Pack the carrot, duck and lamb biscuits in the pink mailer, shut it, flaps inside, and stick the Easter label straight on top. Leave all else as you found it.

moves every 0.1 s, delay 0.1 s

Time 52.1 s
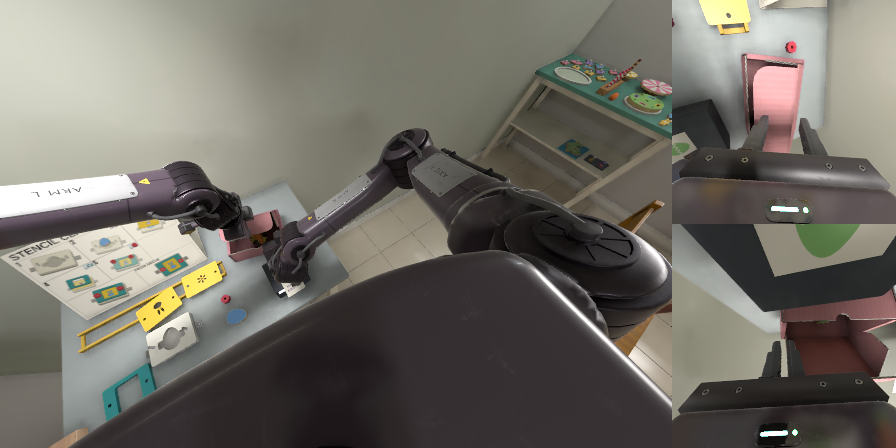C560 R456657333467559574410505456008e535575331 L431641333487591540472458586044e396536262

R509496511502476487500e490441508
R504497513502478489500e496455504
R500498512502480489500e502471502
R497499512503480489500e504481501
R494502512504477488500e507488501
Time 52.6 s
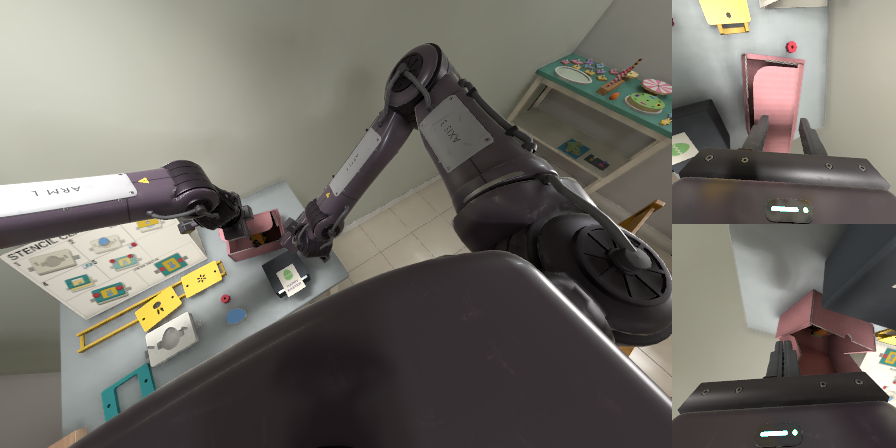C560 R460655339452566558441525423000e533547336 L432641332487591540472458586044e396536262

R493504512505474487500e508492501
R492506512506471485500e508497501
R490507511507470484500e506501501
R491508509507472484500e506506501
R493509506506476486500e506511501
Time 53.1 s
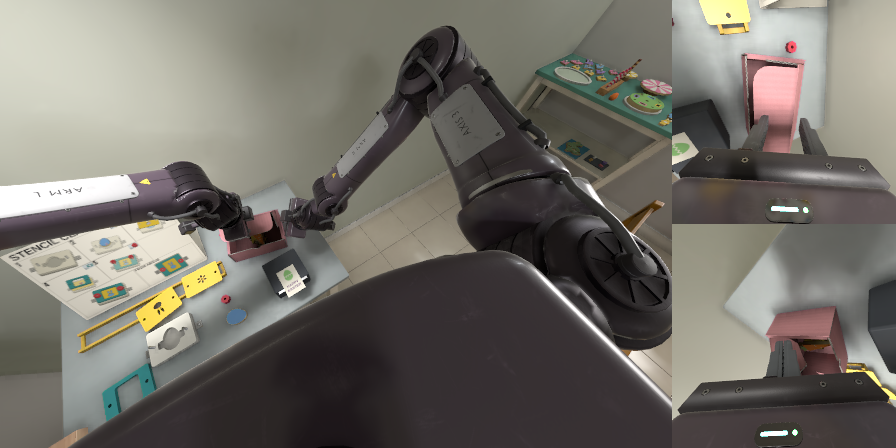C560 R455658346446574539493543410000e536544336 L432641332487591540472458586044e396536262

R494508503504482490500e503513501
R495507501503488493500e500512501
R496507499502493496500e498511500
R497508498501497498500e498511500 L501500499
R498508498e500511500 L501502499
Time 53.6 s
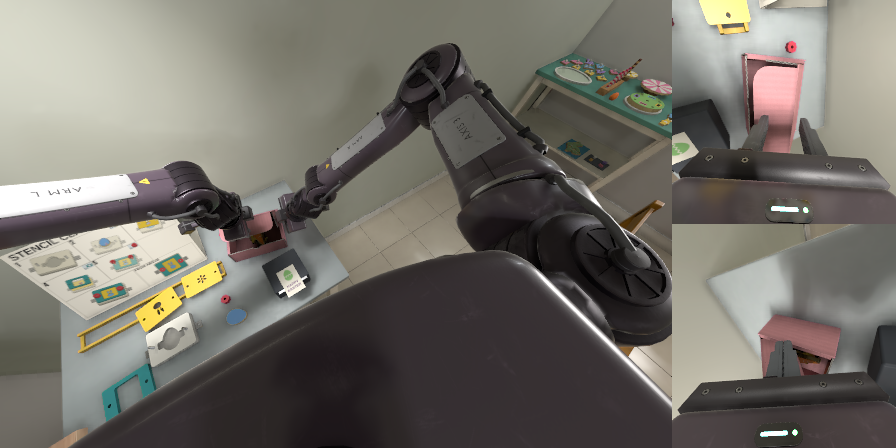C560 R452663348449581529528547416000e538549336 L432641332487591540472458586044e396536262

R500507497e502511500 L501505499
R501505498e504510500 L501509499500499500500
R501506498e503509500 L501513499
Re499508499 L501515500
L501516500
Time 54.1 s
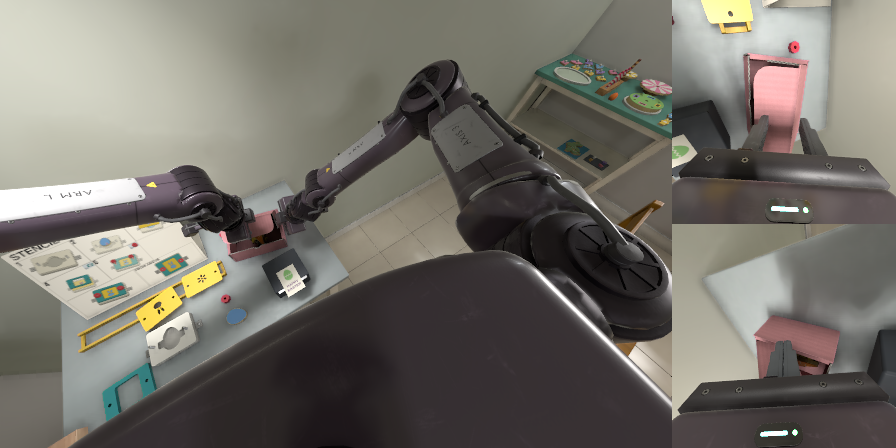C560 R451665348449581529529548417000e539554337 L432644332486591540472458586044e396538263

L500516501
L500516502
L499515503
L499515504
L500515503
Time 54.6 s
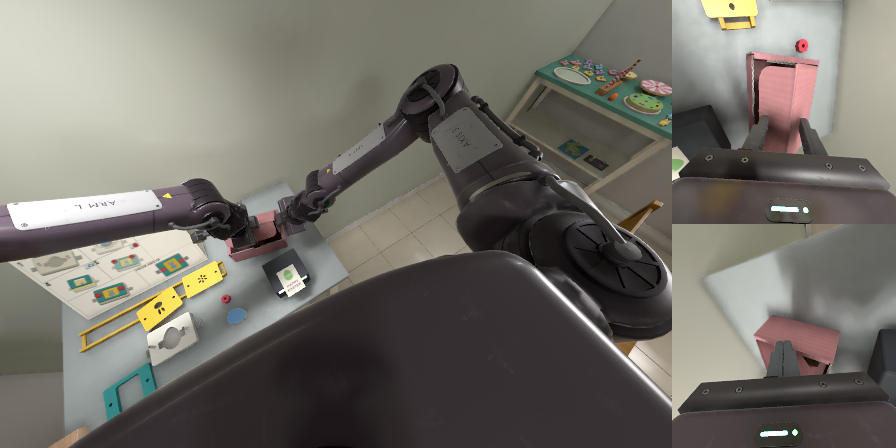C560 R451666348449581529528548417000e540555337 L431653333486591540471458586044e397544265

L500515501
L500514500e499515500
L500512500501499500510e497516499
L500509500e497514498
L499508501e499508500
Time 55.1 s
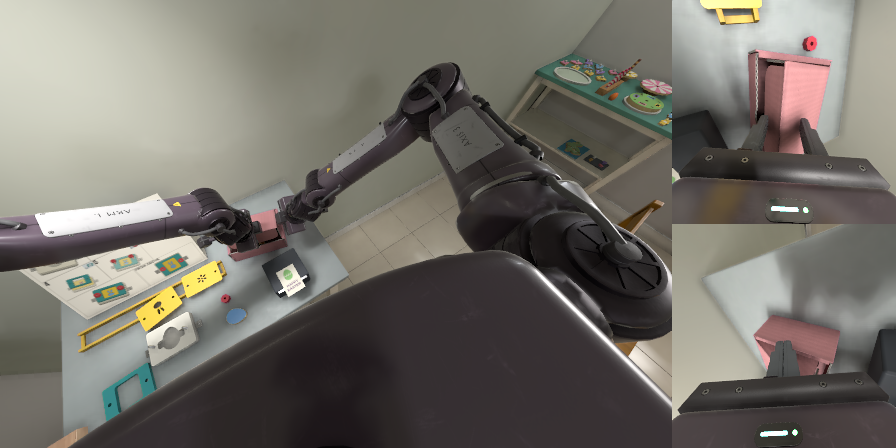C560 R451665348449581529528548417000e540555337 L432659333486591540471458586045e397549266

Le501504501
L499502501
hold
hold
hold
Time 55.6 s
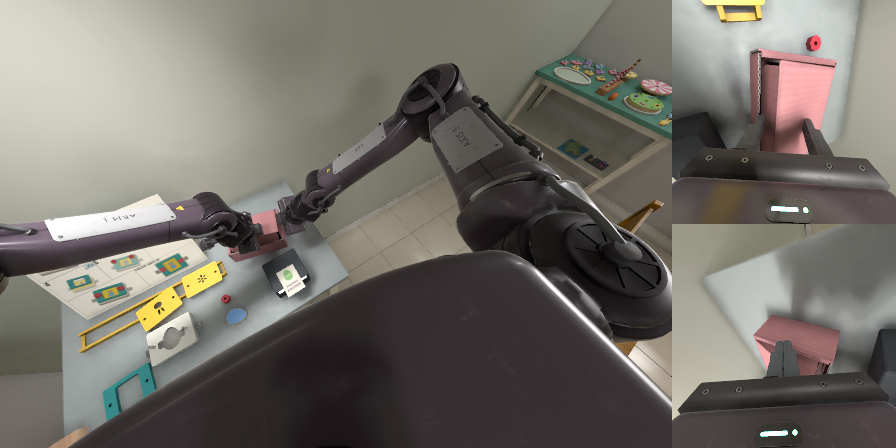C560 R451665348449581529528548417000e540555337 L432662333486591540471458586054e397552265

hold
L500500499
L501501496
L503501492
L504502489
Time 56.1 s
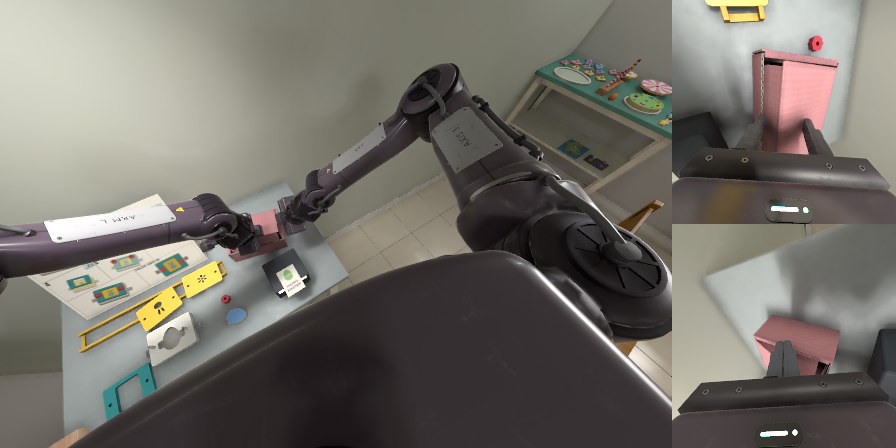C560 R451665348449581529528548417000e540555337 L432662331486591540471458586054e397552265

L505503487
L505505486
L503507489
L501509493
L501510496
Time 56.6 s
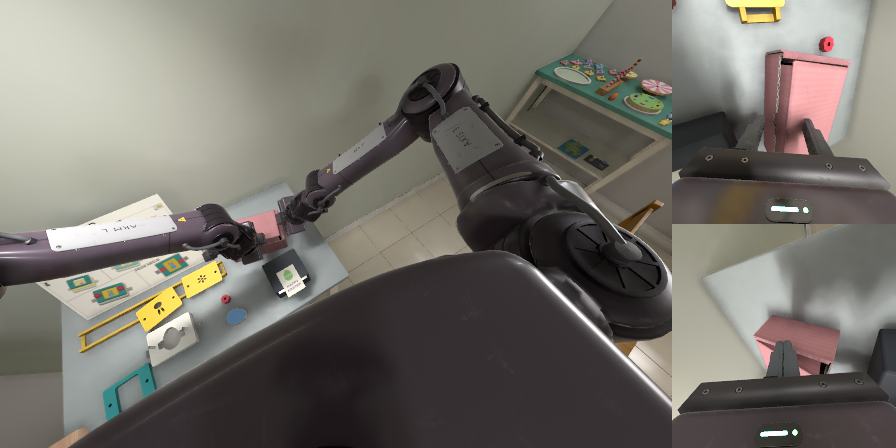C560 R451665348449581529528548417000e540555337 L434665326486590541471457585054e396553264

L500510497
L500509498e499511498
L500509499e499514497
L500508499
L500506499
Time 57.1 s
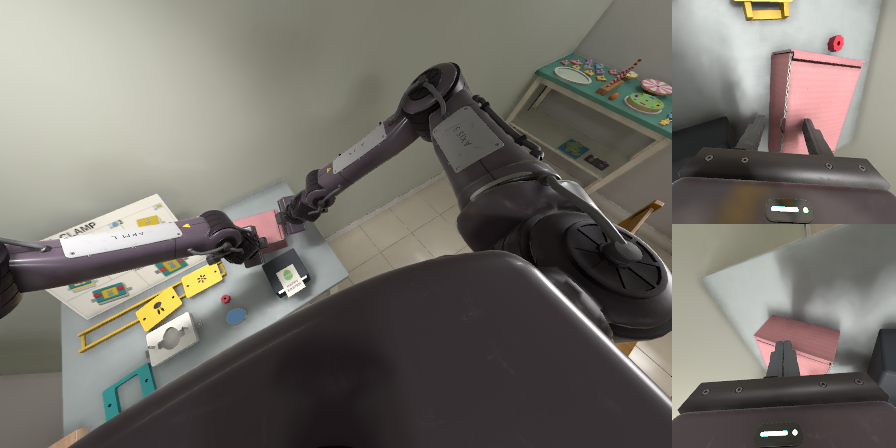C560 R451665348449581529528548417000e540555337 L434669326486590540471457585054e396558263

L500505499
L500506499
hold
hold
R502503498 L500502499
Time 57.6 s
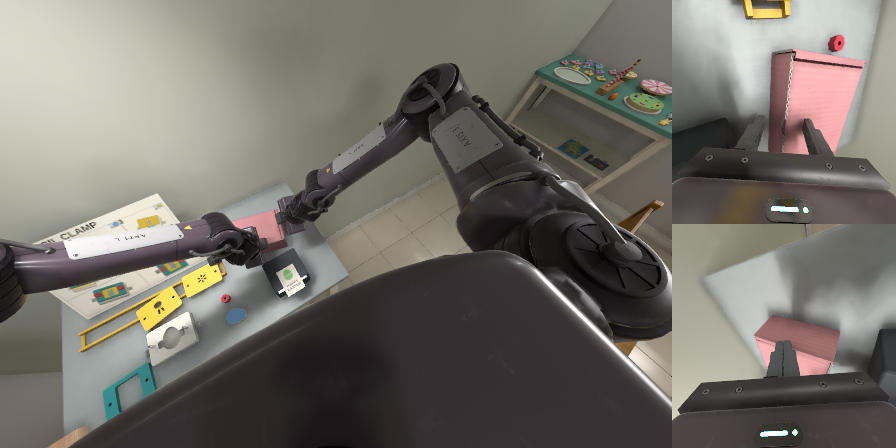C560 R451665348449581529528548417000e540555337 L434670326485590542471456585055e396559264

R501498498e503502500 L499498498498501499500
R498489498500500497500e505502500 L498489496500502498500
R492479499500501496500e502501500 L496478491503502498500
R480476501500502494500e486499499 L492474480507504496500e470488468
R469479501499503492500 L487476469510507494468e458495444
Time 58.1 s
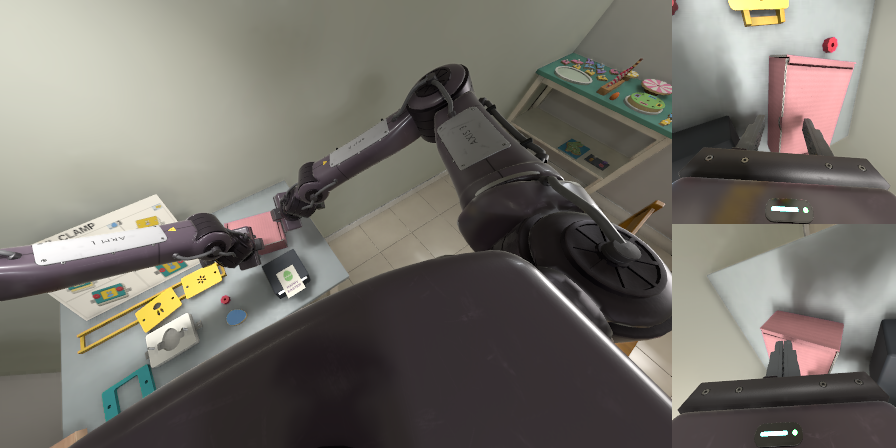C560 R449659347453583529530546416000e542555336 L433663322489589544472454585054e392555259

R462485501497503490500 L482481460512509491500e456497425
R463491501496503490500 L481487454513510490500e464498416
R474495500496503493500 L487489452514510489500e476506408
R486496499496503496500 L494490452515509489500e489512407
R495497500 L506492453515508490500e501514418
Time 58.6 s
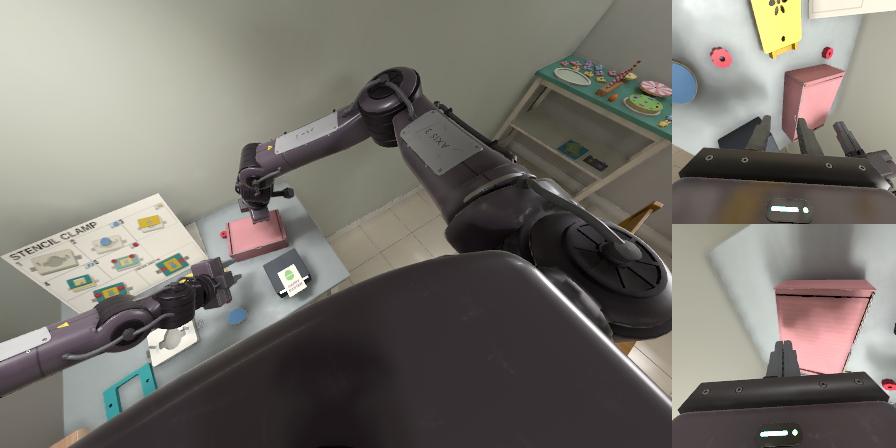C560 R433654349468591526532536412000e523554333 L427656300513576563476441577030e374555219

L518494455515508491500e508513436
L531499463515507493500e509517464
R501500501500500500500 L542505472515505494500e507526490
L550509482515503495500e508540508
L553511491516501497500e512552520
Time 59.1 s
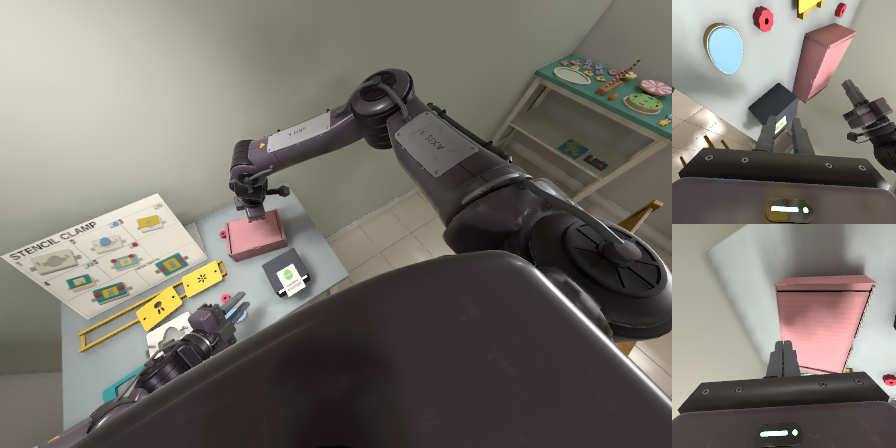C560 R431653350469592525531534411000e519554332 L440655281531553579475425561022e376564191

L553513497515499500500e519559528
L552515501515498503500
L545514505513498505500
L536512508511497505500
L524509509508497504500
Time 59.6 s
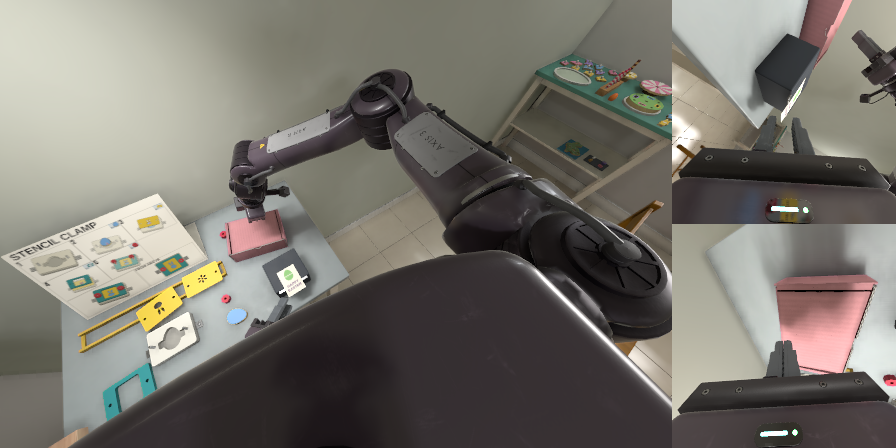C560 R431654349469592525531534411000e519554332 L466662281528531591478410538022e388594203

L514505507505498502500
L506502505
L502501502501500501500
hold
hold
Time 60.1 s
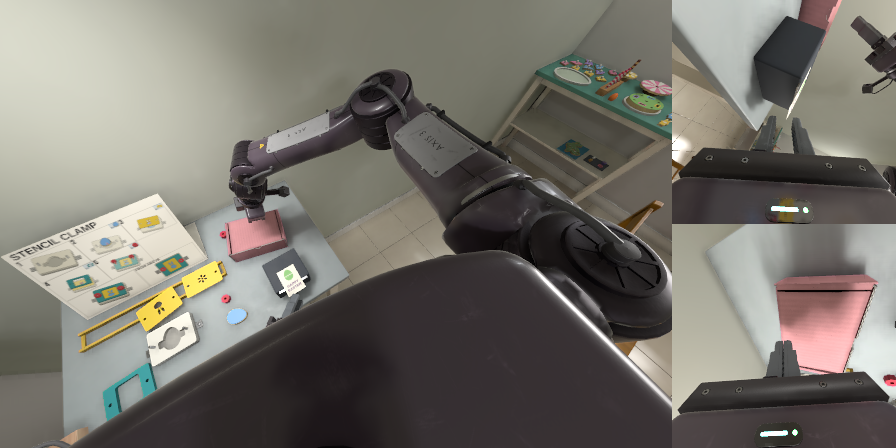C560 R431654350469592525531534411000e518554332 L472664284525526593480407531022e396604206

hold
hold
L501500500
R502499501
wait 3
L500499502
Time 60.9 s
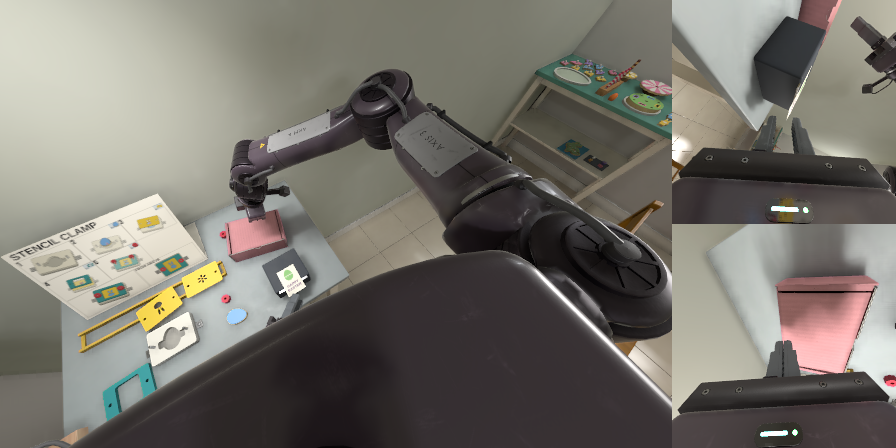C560 R431654350469592525531534411000e519554332 L472665284525526593480407531022e396604206

L499499505500501500500
L497499508
L495499511500500500495
L495499510e496497508
L497499506
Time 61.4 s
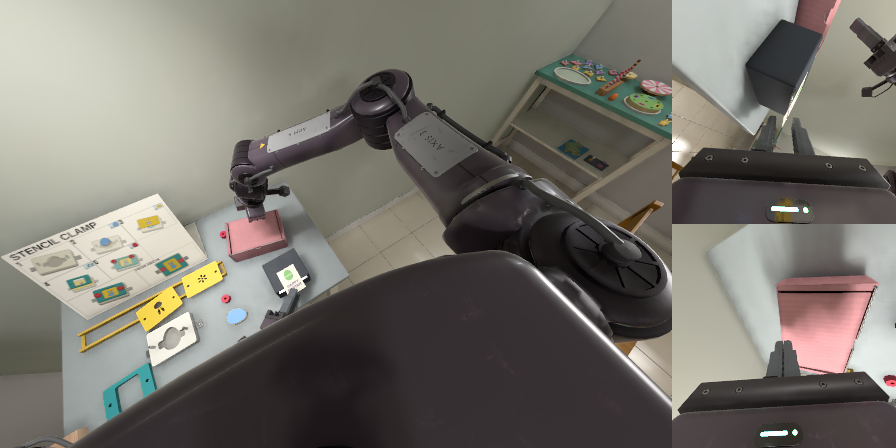C560 R431654350469592525531534411000e519554332 L469664289526526593480407531022e395603208

L499497503
L500496501
L500496500
L501496500
L501497500500500500495
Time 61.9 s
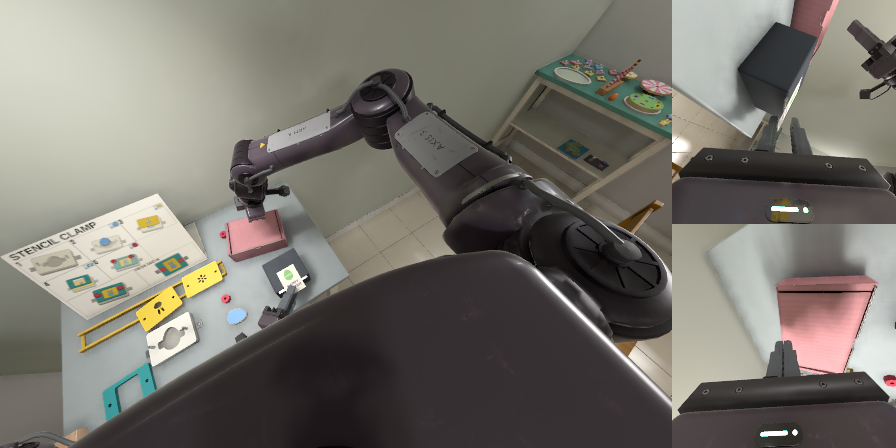C560 R431653350469592525531534411000e519554332 L468663290526526593480407531017e394601209

hold
L501499499500500500496
hold
L501500499500500500497
hold
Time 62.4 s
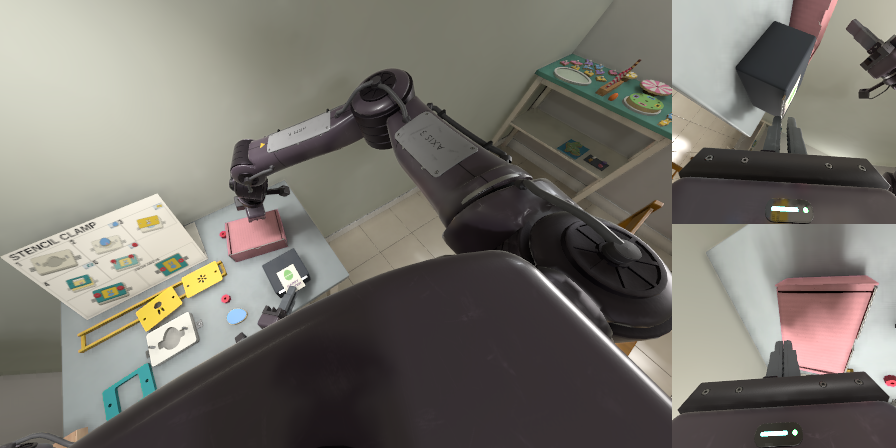C560 R431654350469592525531534411000e519554332 L469662290526526593480407532002e393601209

hold
hold
L501498500
L501495499
L502491498
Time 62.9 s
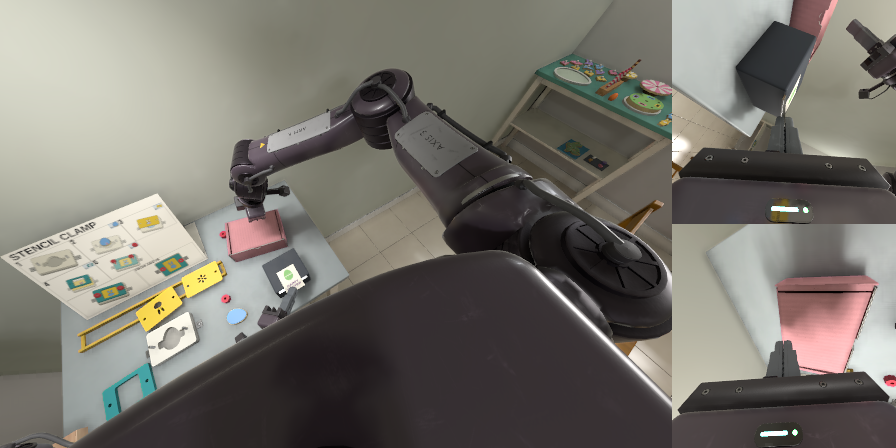C560 R431654350469592525531534411000e519554332 L469662290526526593480407532001e393601209

L503489497
L503485497
L502482497
L496480502501502501500
L489479509501503502500
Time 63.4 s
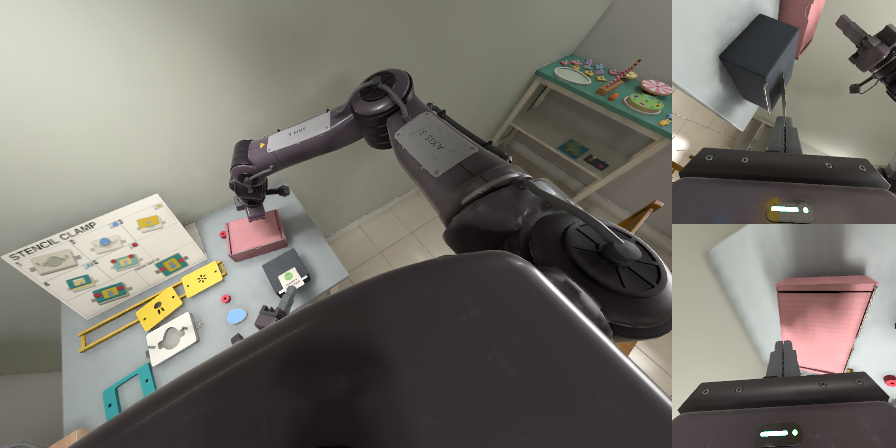C560 R431654350469592525531534411000e519554332 L469654289526526593480407532001e391599207

L479481520501504502500e480473504
L471485529501505502500e479469506
L465492535500505502500e482471507
L463498538500505501500e486476508
L463502539500506501500e491482511
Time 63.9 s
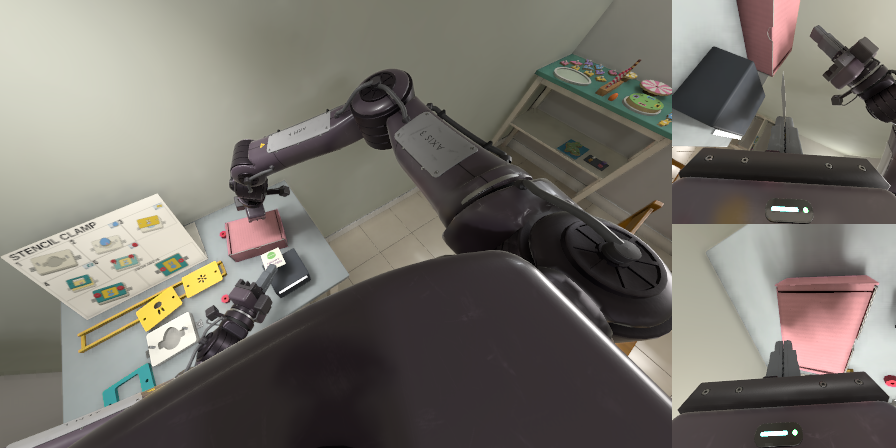C560 R431654350469592525531534411000e519554332 L454647303533526591486406532001e382585209

L465505540500506500500e495487515
L467508540500506500500e499494520
L471511539500506499500e502500523
L477512534500505499500
L484510528500504499500
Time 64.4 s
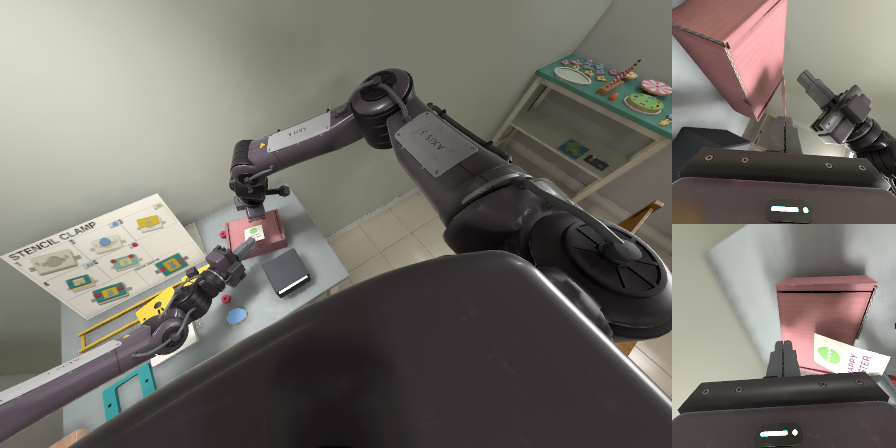C560 R431654350469592525531534411000e519554332 L436651325543525587488406533001e379579217

L492507518499503499500
L497503510
L500502504
L501501501500500500500
hold
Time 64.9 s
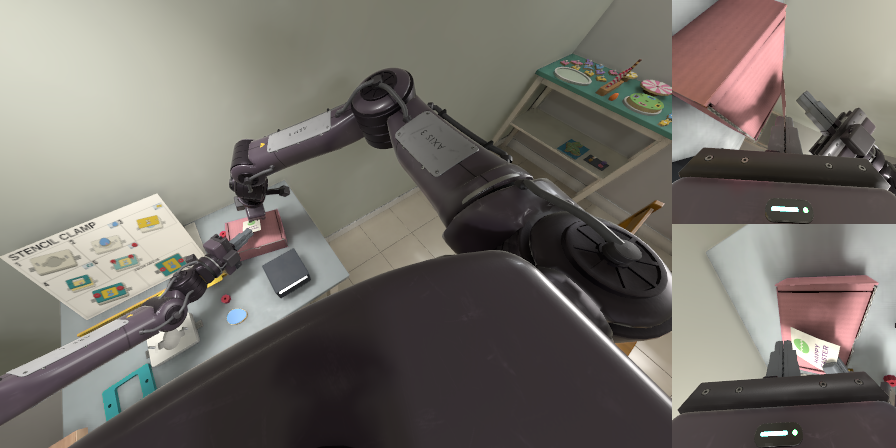C560 R431653349469592525531534411000e519554332 L432655333547525585488407534001e382582224

hold
R501500499 L500501499
R500500499 L500504499500501500500
R497502498 L500508499500502500500
R494505497500501500500 L500511498501502500500
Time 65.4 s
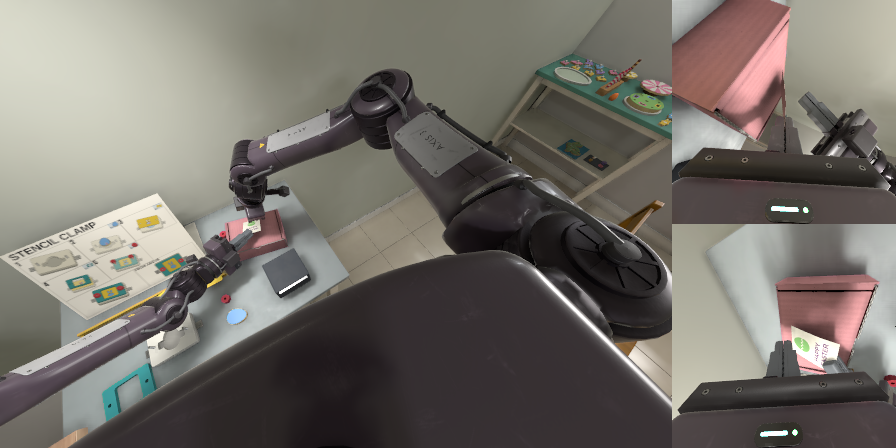C560 R430654349469592525531535411000e519554331 L431656333548525584488407534001e382582224

R491508496500502500500 L500511498
R489511495500502500500 L501509499
R492513496 L501507500
R497513498500501500500 L501505500
R500513499 L502502500
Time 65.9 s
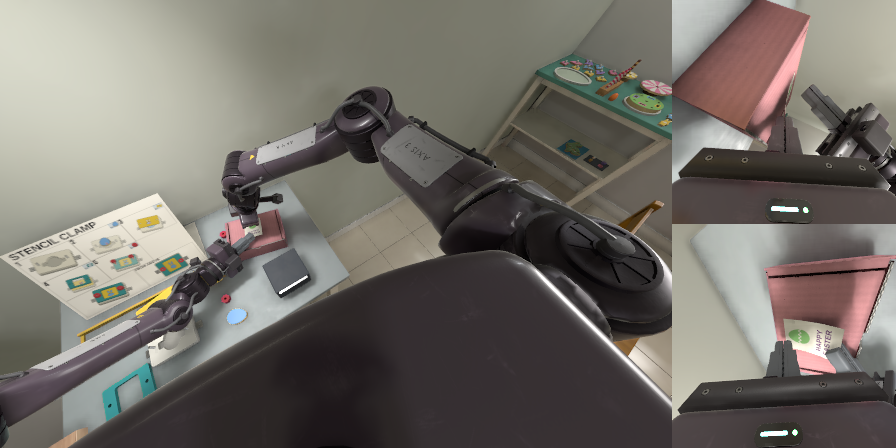C560 R425660348470592525529534411000e513559328 L431662332549524584489406534001e385586225

R502512499
R502510499 L501500499
R501507500 L501499499500500501512
R501506499
R502506499 L500498500
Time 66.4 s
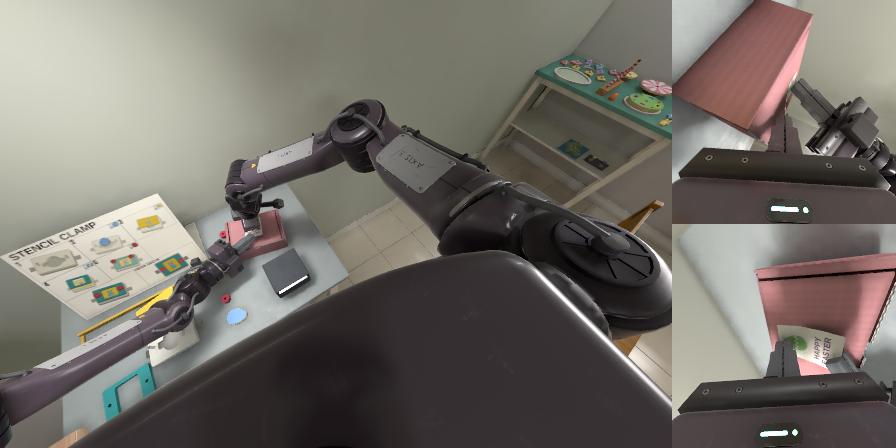C560 R425665348470592526529534411000e511563327 L431662332549524584489406533001e385587226

L500498501
L500497501
R502506499
L501498500
hold
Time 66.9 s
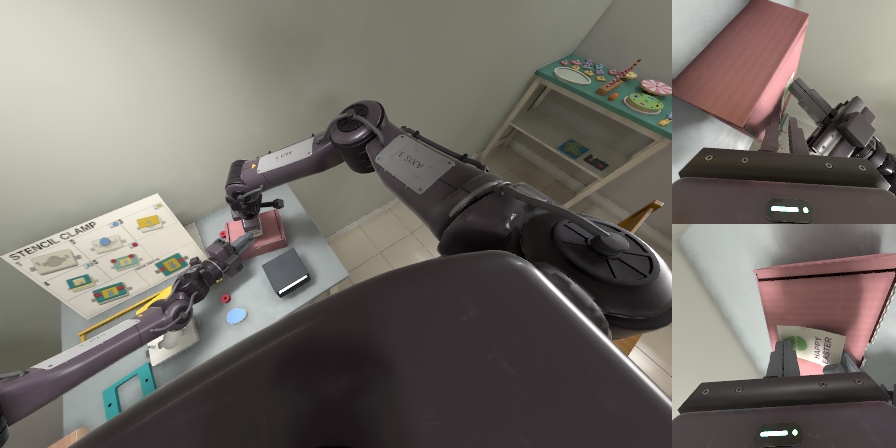C560 R425665348470592526529535411000e510563327 L431661333549525584489406534013e384586226

hold
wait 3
L500499501
hold
hold
hold
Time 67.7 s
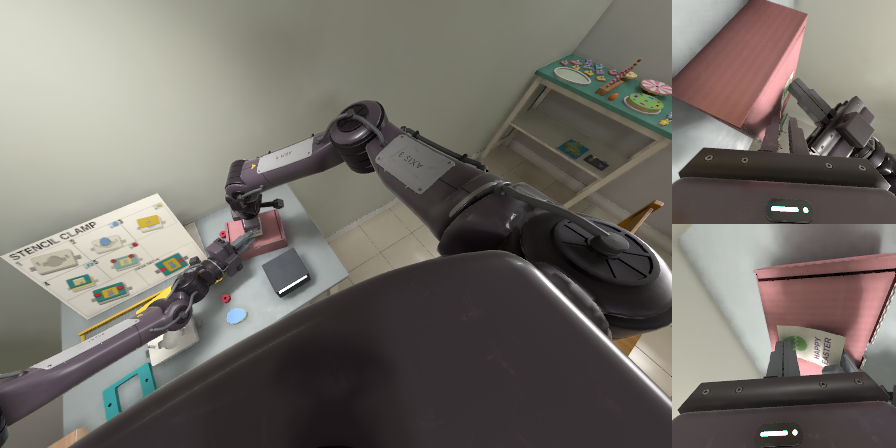C560 R425665348470592526529535411000e510563327 L431661333549525584489406534013e384586226

L501499498
L501499495
L501498490
L501496487
R501505499 L497494484
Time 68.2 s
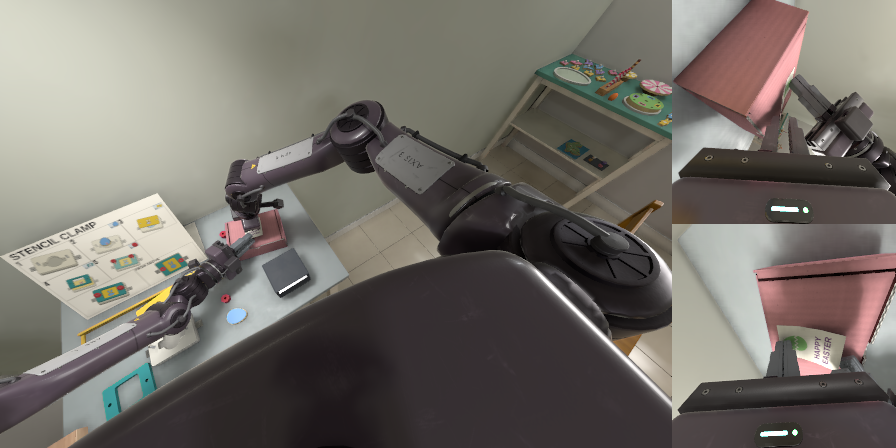C560 R425665348470592526529535411000e510563327 L431660330549525584490406534013e383585224

R501503499 L493491481e491487488
R502499498 L488488475499501500500
R503495495 L483487471499501501500
R505494489500499501500 L479489464499501505500
R506495484500498501500 L478491457497502508527
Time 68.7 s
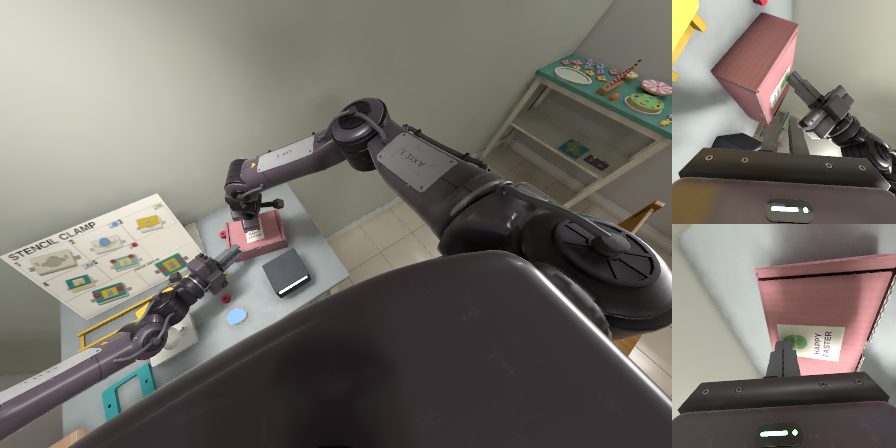C560 R426664346470592525529534411000e512562327 L424655316549527583491407535013e379577214

R507500484e502498501 L476495453495503510500
R505506488500499500500 L473499451494503512500
R503508494 L470501451493503514500
R502507498 L470502452492504514500
R502505499 L470504452491504515500
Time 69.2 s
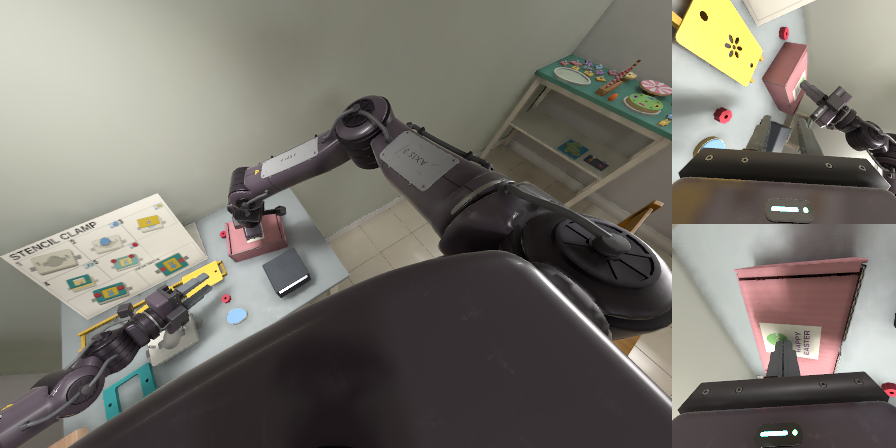C560 R427665341469592525530535411000e513562328 L409654291544546577514412545040e375561193

R502502499 L469506451490505515500
R503498496 L468506451488506516500
R505494492 L467507451487506517500
R506495487 L466508451486507518500
R507498484 L466509451485507518500
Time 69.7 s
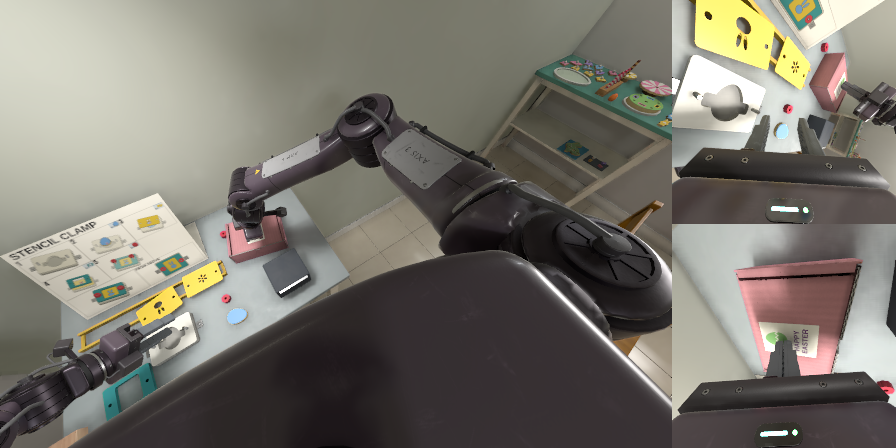C560 R428664339469592525531534411000e514561329 L391658264533572561543431559040e382551172

R506504487 L465511451483508519500
R504508493 L465512451482509520500
R502508497 L464513453482510520500
R501507498 L464514455482510520500
R501507499 L466514459484509518500
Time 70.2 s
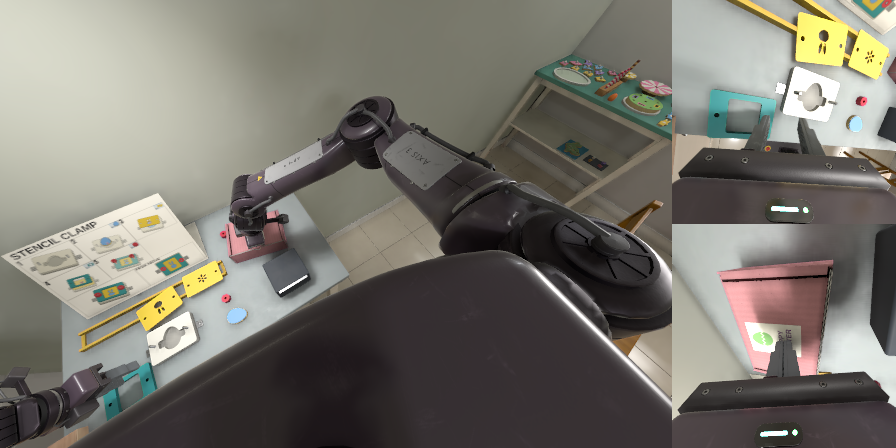C560 R429665335469592525530535411000e515563329 L371664238510595530571472564040e386547166

R502507499 L470512465487507515500
L477510474490505511500
L485508482494503506500
L491504490497501503500
L496502494
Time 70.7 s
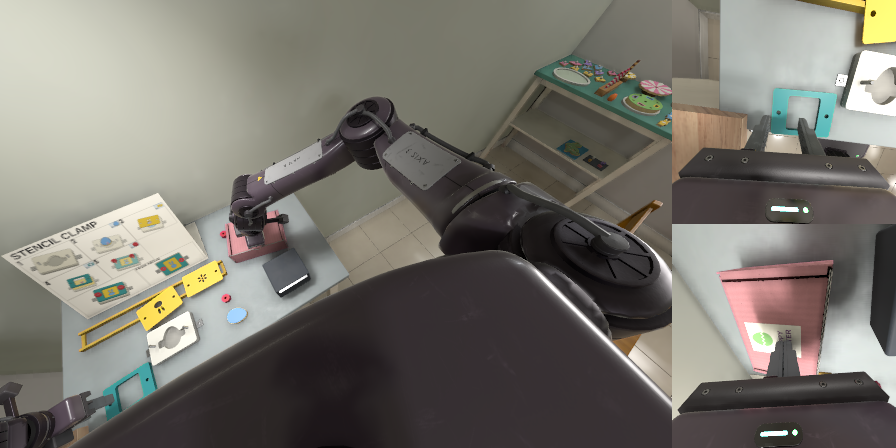C560 R429665335469592525530535411000e515563330 L358670222492599512581499559040e385546167

hold
hold
hold
R502503499 L500504500
R502497498 L499509500500501500495
R505488498e503491503 L499515501
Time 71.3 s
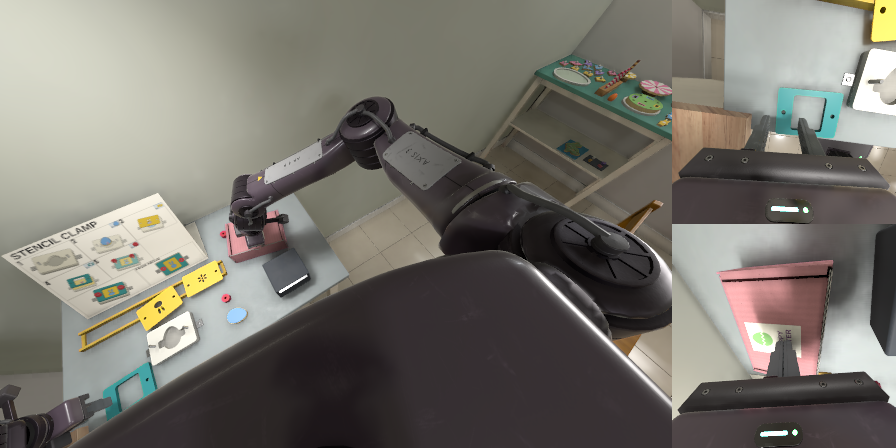C560 R429665335469592525530535411000e515563330 L357671221492599511581500559040e385546167

R510478498500500500540e507483506 L499519501
R520472496500500500540 L500518500
R529471494500500500540 L501513500501500501495
R535471493500500500540 L501507500
R535473494500500500540 L501507499500500500495
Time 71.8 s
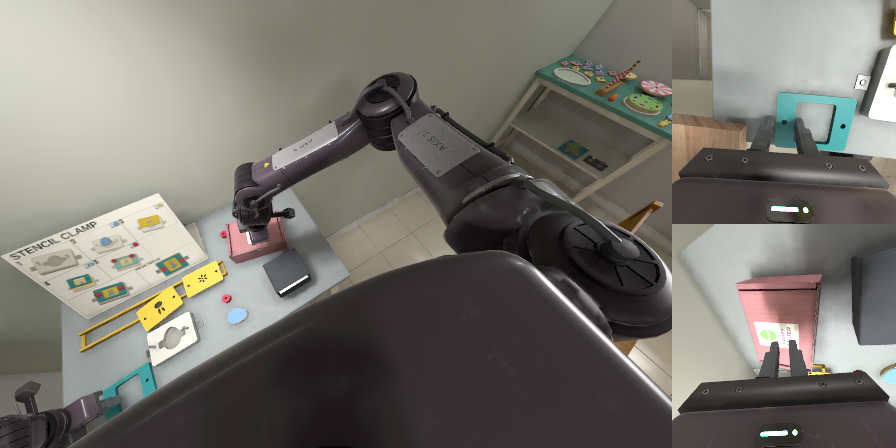C560 R438654333469592525531535411020e523555333 L357679222492599512581500558030e382550172

R525480495 L501507499499500500500
R515488497 L500507498499500500495
R508494498
hold
hold
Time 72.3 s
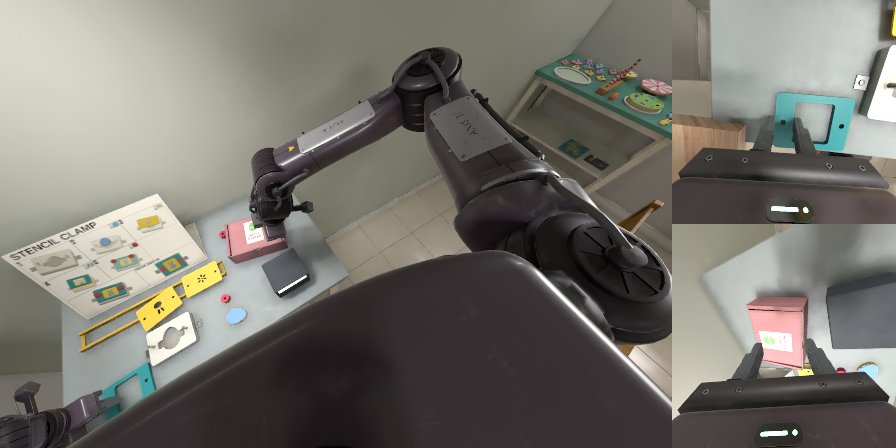C560 R449645331469592525531535411060e534549337 L356679222492599512581499558026e381550173

hold
hold
hold
R498500499
hold
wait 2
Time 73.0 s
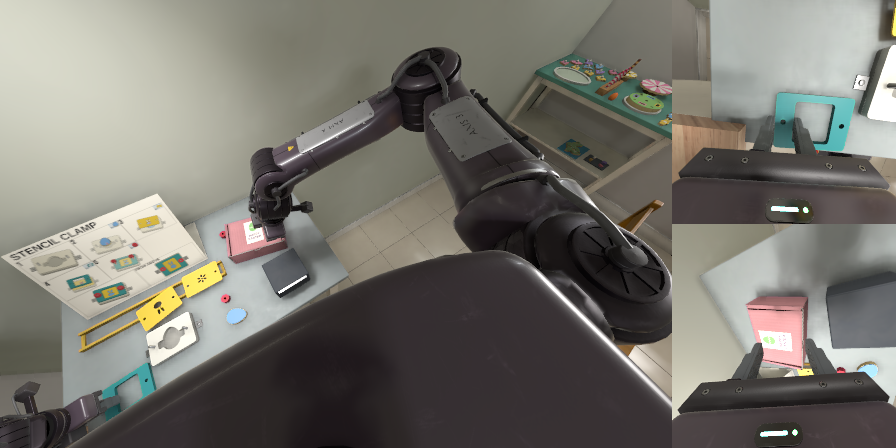C560 R448645331469592525531535411060e533549337 L356679222493599512581499558025e381550173

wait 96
L500505498499500501475
L500503498499500501514
L501501498
L502497498
L503496498
R502499500 L502495499
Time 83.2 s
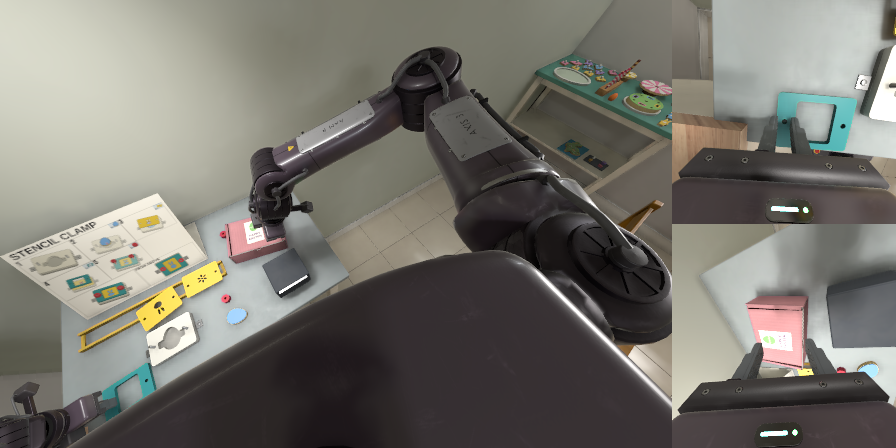C560 R449645331469592525531534411060e534549336 L357679221492599511581500558024e382550172

hold
hold
hold
hold
hold
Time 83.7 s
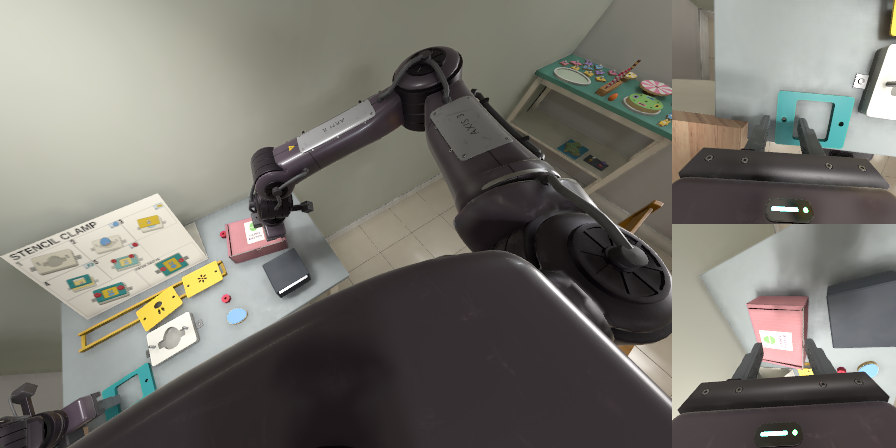C560 R449645331469592525531534411060e534549336 L357678221492599511581500558039e382549171

hold
hold
hold
L502499499
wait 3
L501501500
L501503500
L501505501
